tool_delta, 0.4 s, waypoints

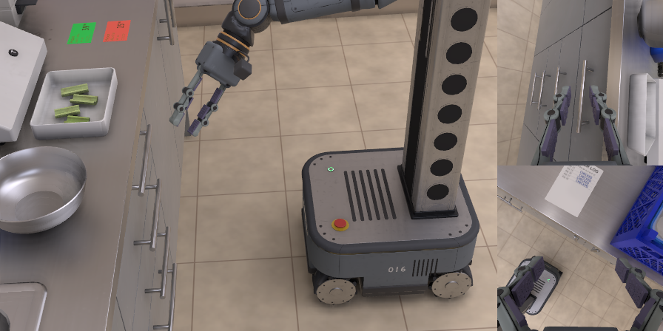R -210 674 1733, -38 90 -21, -52 -1 85, 106. L -156 801 1061, -56 65 -51, -70 -70 -13, 30. Camera 922, -4 65 76, 100 6 0

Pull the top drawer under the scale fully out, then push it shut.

R499500500500500500500 L443503597491498511500
